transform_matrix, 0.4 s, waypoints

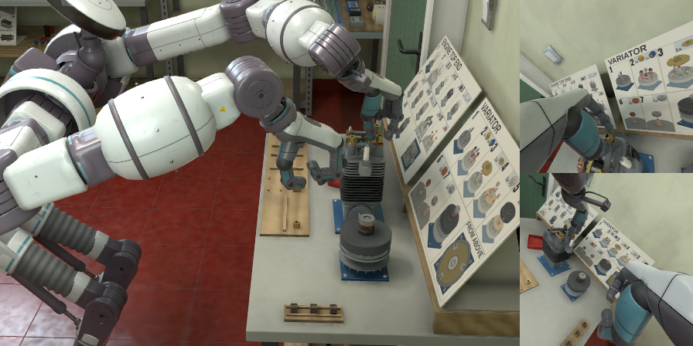R 719 -490 287, 0 0 -100, 94 34 0, 9, tips 24 37 133, 26 79 135, 9 54 93. L 881 -174 246, 5 3 -100, -82 -57 -5, 4, tips 13 -41 153, 32 -74 155, 9 -56 86. Base. Camera 686 -1513 896, -5 87 -49, 100 5 -1
right matrix: -0.337 0.942 0.000 0.719 0.942 0.337 -0.003 -0.490 -0.002 -0.001 -1.000 0.287; gripper: 0.009; thumb: 0.024 0.037 0.133; index: 0.026 0.079 0.135; middle: 0.009 0.054 0.093
left matrix: 0.568 -0.822 0.045 0.881 -0.823 -0.568 0.028 -0.174 0.003 -0.053 -0.999 0.246; gripper: 0.004; thumb: 0.013 -0.041 0.153; index: 0.032 -0.074 0.155; middle: 0.009 -0.056 0.086
base: 0.000 0.000 0.000

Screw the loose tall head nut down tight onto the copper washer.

right matrix: -0.337 0.942 0.000 0.718 0.942 0.337 -0.003 -0.490 -0.002 -0.001 -1.000 0.286; thumb: 0.024 0.038 0.133; middle: 0.009 0.054 0.092
left matrix: 0.568 -0.822 0.045 0.881 -0.823 -0.567 0.028 -0.174 0.003 -0.053 -0.999 0.246; gripper: 0.000; thumb: 0.024 -0.048 0.151; index: 0.025 -0.066 0.153
